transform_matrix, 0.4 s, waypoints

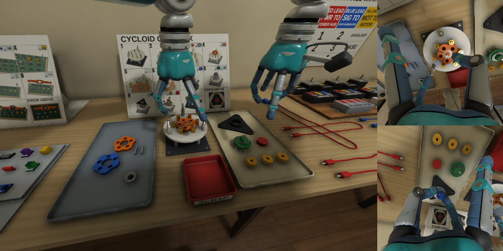R 420 -265 137, 1 1 -100, 51 86 1, 14, tips 0 -14 124, 87 0 116, 0 14 123, -79 0 120. L 456 -40 124, 0 1 -100, 46 -89 -1, 62, tips 0 38 123, 93 0 111, 0 -38 123, -96 0 109. Base. Head -10 38. Camera 162 -16 286, 77 -14 -62, -18 -98 0
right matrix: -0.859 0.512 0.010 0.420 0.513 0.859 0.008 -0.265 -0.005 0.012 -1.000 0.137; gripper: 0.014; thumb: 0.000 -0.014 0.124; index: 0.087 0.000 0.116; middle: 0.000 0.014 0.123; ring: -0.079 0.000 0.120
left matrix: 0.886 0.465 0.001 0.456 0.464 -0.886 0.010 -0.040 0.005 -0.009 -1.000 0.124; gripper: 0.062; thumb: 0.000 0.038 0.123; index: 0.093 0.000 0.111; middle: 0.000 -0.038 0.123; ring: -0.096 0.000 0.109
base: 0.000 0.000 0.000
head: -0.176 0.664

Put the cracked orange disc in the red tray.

right matrix: -0.859 0.512 0.008 0.419 0.512 0.859 0.006 -0.274 -0.004 0.009 -1.000 0.138; gripper: 0.000; thumb: 0.000 -0.006 0.120; index: 0.086 0.000 0.117; middle: 0.000 0.005 0.119
left matrix: 0.830 0.558 0.002 0.460 0.558 -0.830 0.007 -0.065 0.006 -0.004 -1.000 0.112; gripper: 0.063; index: 0.097 0.000 0.108
